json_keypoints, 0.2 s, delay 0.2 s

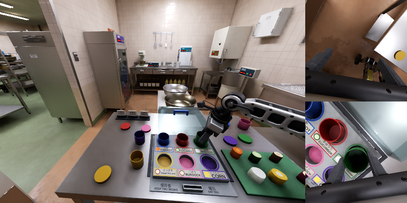R 469 -265 70, 17 22 -96, 80 -60 0, 52. L 307 428 219, 14 4 -99, 26 -96 -1, 110. Base. Camera 131 -6 431, 89 -6 -45, -7 -100 0
{"right": {"points": [449.0, -291.6, 185.4, 440.5, -243.1, 70.2, 498.3, -286.8, 70.3]}, "left": {"points": [291.0, 422.7, 337.6, 324.5, 365.3, 218.4, 290.4, 490.7, 219.3]}, "base": [0.0, 0.0, 0.000]}

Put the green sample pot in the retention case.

{"right": {"points": [449.7, -291.5, 168.5, 443.4, -244.5, 53.2, 497.3, -285.3, 53.4]}, "left": {"points": [290.8, 422.7, 337.3, 324.3, 365.3, 218.1, 290.2, 490.7, 219.0]}}
